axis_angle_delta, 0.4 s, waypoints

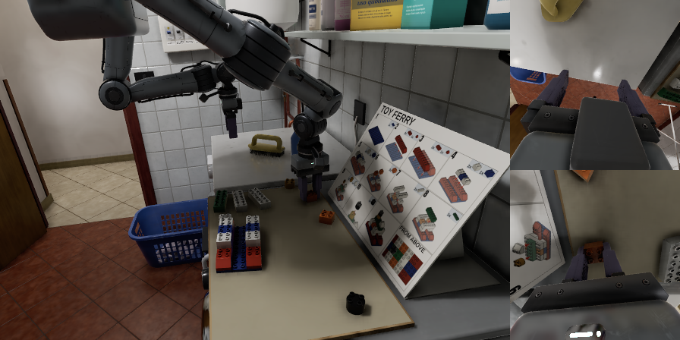R 472 -95 27, 0 0 -100, -99 -11 0, 30. L 294 260 137, 0 0 -100, 0 -100 0, 94. Base. Camera 205 -878 474, 13 91 -40, 98 -17 -7

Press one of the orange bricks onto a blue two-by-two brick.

right position: -0.4 -0.4 1.9; rotation: 0.61 -0.05 -0.79 0.1; gripper: 0.0
base: 0.0 0.0 0.0
